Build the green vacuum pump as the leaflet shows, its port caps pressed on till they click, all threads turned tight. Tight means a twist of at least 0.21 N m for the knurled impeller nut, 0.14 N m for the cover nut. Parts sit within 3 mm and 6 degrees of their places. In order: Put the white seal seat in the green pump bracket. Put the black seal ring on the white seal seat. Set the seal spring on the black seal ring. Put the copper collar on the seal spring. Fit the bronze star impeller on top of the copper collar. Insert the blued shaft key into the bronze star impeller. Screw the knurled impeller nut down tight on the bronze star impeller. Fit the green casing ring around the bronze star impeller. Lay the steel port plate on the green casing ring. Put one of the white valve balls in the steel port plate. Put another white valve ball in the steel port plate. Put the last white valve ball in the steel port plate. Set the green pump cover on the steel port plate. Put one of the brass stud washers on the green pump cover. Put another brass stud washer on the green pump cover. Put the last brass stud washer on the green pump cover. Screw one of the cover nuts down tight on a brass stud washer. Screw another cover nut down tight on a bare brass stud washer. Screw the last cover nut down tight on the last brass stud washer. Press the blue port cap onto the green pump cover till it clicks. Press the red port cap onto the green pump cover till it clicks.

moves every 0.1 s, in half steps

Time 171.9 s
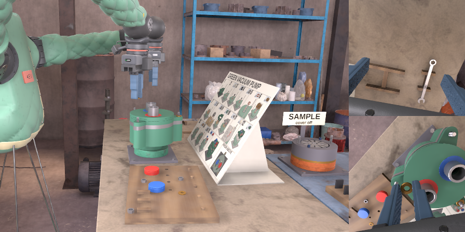C513 R474552524500600499538501593017e429455411 L481552610500600500482500598110e436510727

R481494616502520499500e576444611
R480498612502518499500e585484594
R485510592502514499500e591530563
R489522570502512499500e581540550
R495532539e556528536
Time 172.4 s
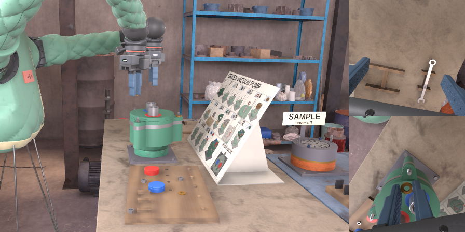C513 R470555548500600499550501587017e448451432 L481552610500600500482500598110e436510727

R495536518e539520526
R495526506e525516514
Re514510506
hold
hold
R499498498
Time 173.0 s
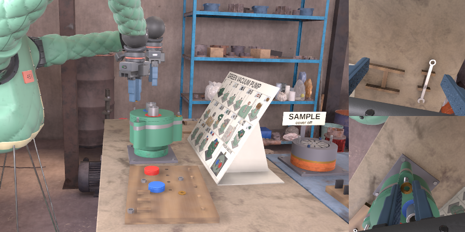C513 R470559549500600500550500587017e452452435 L481552610500600500482500598110e436510727

hold
R499498496
R499498496
R499498496
hold
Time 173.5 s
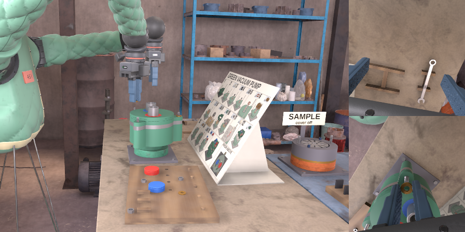C513 R470559548500600500550500587017e452453435 L481552610500600500482500598110e436510727

hold
hold
R498500501
R498504501
R498506499500502500500
R498508499
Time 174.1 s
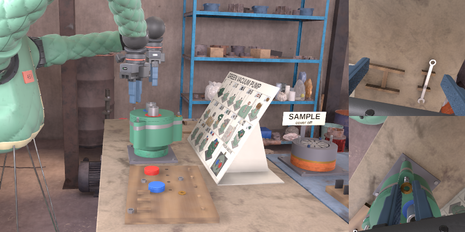C513 R470561548500600500551500586017e452453435 L481552610500600500482500598110e436510727

R498508499
R498508501
R498508501
R498508501
R498508499
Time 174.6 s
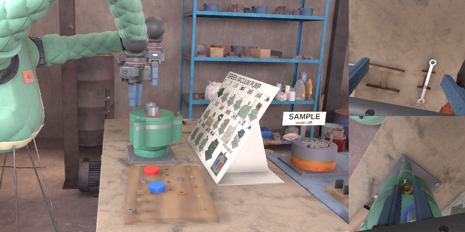C513 R470563548500600500551500586017e453453436 L481552610500600500482500598110e436510727

R498510499
R498510499
R498510501
R498510501
R498510499
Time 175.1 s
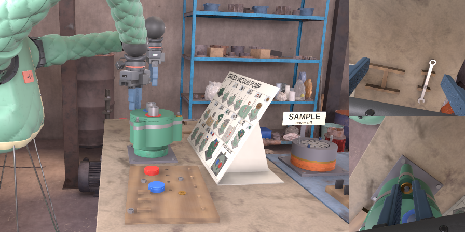C513 R470566549500600500551500586017e455454437 L481552610500600500482500598110e436510727

R498510499
R498508499
hold
hold
R498498501501500502510
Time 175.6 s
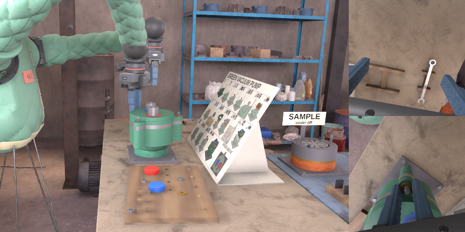C513 R470568548500600500551500586017e455455437 L481552610500600500482500598110e436510727

hold
R498498499500500500500
R498498499
R498492499
R498466501e495502491
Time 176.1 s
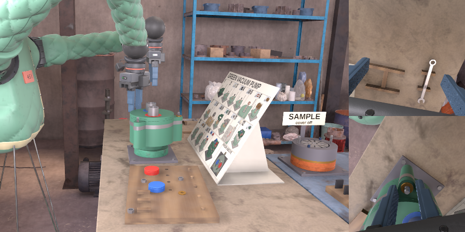C513 R470567548500600500551500586027e455455437 L481552610500600500482500598110e436510727

R499438498e482494482
R502424487500498500500e471490471
R509426473500496500504e466496462
R518448447500490500500e464518442
R528472425500486500500e464538427
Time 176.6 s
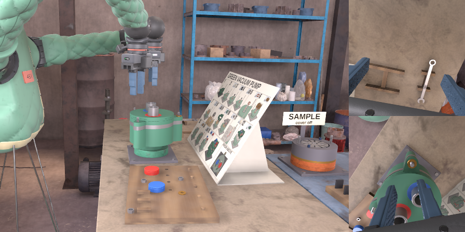C513 R473552541500600500546500589031e446453427 L481552611500600500482500598110e436510727

R537490406500482500500e462554417
R541496397500480500500e457560415
R540498393500480500500e453564418
R540498393500478500500e451564425
R540500395498476499500e456564434
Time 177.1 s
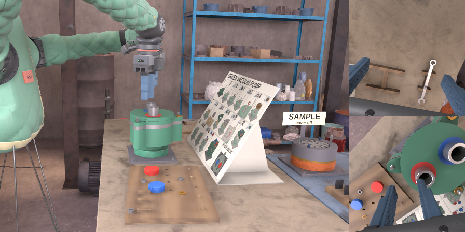C513 R484551515499600501530499596031e432468405 L481552610500600500482500598110e436510727

R540504395498476499500e458564439
R538514402498480499500e462558448
R536524408500486500500e467554457
R534540415498488501500e478554467
R534552415498488499500
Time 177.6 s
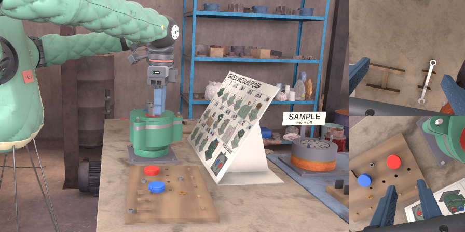C513 R494558490499600500515500599031e421484390 L481552610500600500482500598110e436510727

R532560416498484499500
R533560413499482498500
R533562413499482498500
R533562413499482498500e484548482
R533562413498482501500e489546484
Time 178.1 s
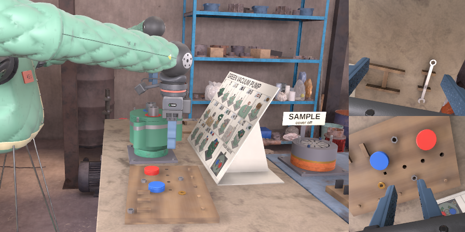C513 R503575468500600501499499600031e413498382 L481552610500600500482500598110e436510727

R532564416498484501500e495538491
R527558428499486498500
R523552441499486498500
R514548463
R505542482
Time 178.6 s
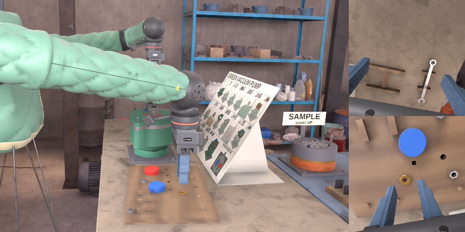C513 R509590453499600501489499599031e410506379 L481552610500600500482500598110e436511727

R500526494
hold
hold
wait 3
R497496505
R496494507
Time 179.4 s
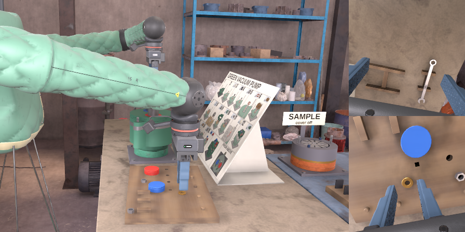C513 R509592452500600500489500599031e410507380 L481552610500600500482500598110e436511727

hold
hold
hold
R498508499
R498518499e519488509
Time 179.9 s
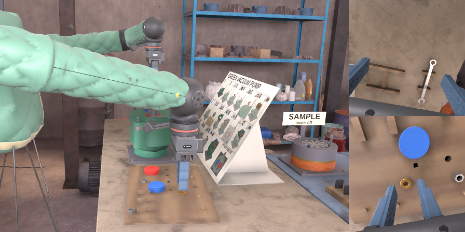C513 R509593453500600500489500599031e410507380 L481552610500600500482500598110e436511727

R498522499e522480512
R498516501e522478512
R498508501
hold
hold
R498496501500498500482
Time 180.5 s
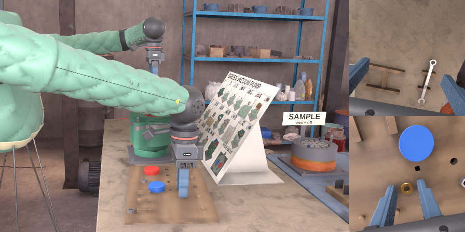C513 R509597452500600500489500599031e411505380 L481552610500600500482500598110e436510727

hold
hold
hold
hold
R497496503499500498494
R497492503
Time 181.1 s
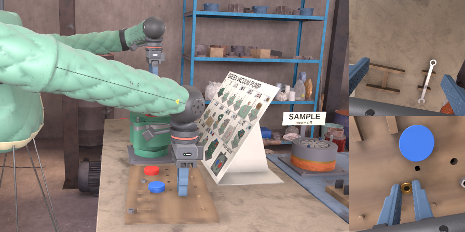C513 R509597453500600500488500599018e411505380 L481552610500600500482500598110e436510727

R498466501
R497438503
R490418515500496500500
R480414533499490502500
R470422554498482501500
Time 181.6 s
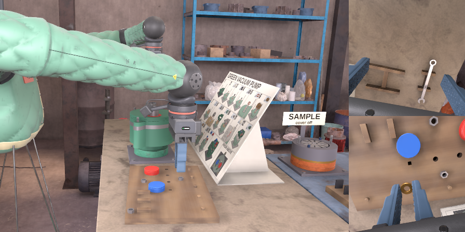C513 R507581457500600500483500599017e409502380 L481552610500600500482500598110e436510727

R460432576500474500500e521470515
R453446584500470500500
R450446587501468502500
R450446587501468502500
R450446587500468500500e535454527
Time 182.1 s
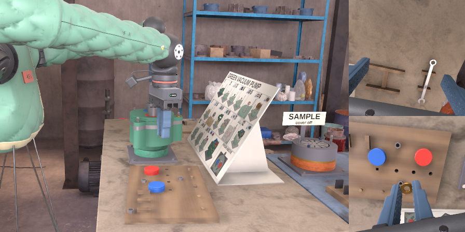C513 R495567478500600499458501591017e412493383 L481552610500600500482500598110e436510727

R451448589500466500500e535452527
R449448590502466499500e540450536
R451448589502468501500e540444538
R451448589501472502500e544440544
R453456589500474500500e545442547
